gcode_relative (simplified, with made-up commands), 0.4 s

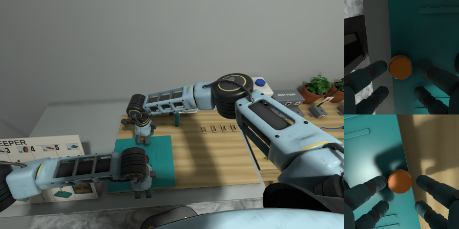R 474 9 86, 0 0 -100, 93 -38 0, 34, tips 18 -25 131, 19 26 131, -19 25 131, -19 -25 131. L 278 44 86, 0 0 -100, 98 -20 0, 34, tips 18 25 131, 19 -25 131, -19 -25 131, -19 24 131. Base. Camera 127 -19 686, 59 -16 -79, -26 -97 0

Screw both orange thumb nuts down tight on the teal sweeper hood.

T1 G91 G1 X13.5 Y3.1 Z-0.5 A0.1 B0.1 C47.5 S34.6
T2 G91 G1 X13.1 Y6.2 Z-0.3 A-0.3 B-0.1 C46.9 S33.7
